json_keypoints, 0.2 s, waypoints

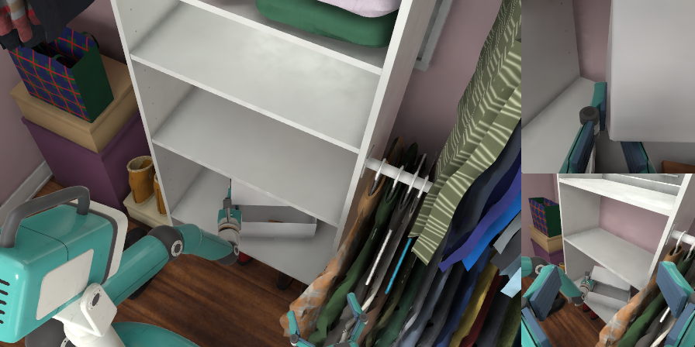R 308 -262 1031, 74 67 -7, 67 -73 15, 96. L 729 177 462, 89 43 -17, 43 -90 1, 2. Camera -43 -317 1937, 50 25 -83, 47 -88 1
{"right": {"points": [218.7, -342.2, 1040.0, 268.7, -219.9, 1022.5, 346.4, -304.1, 1040.4]}, "left": {"points": [622.6, 125.4, 482.6, 734.0, 166.7, 462.5, 724.4, 186.7, 462.3]}}

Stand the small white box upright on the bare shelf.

{"right": {"points": [218.4, -342.2, 1040.1, 268.3, -219.9, 1022.6, 346.1, -304.1, 1040.6]}, "left": {"points": [618.2, 127.2, 494.8, 728.6, 169.0, 471.1, 719.9, 187.1, 470.8]}}
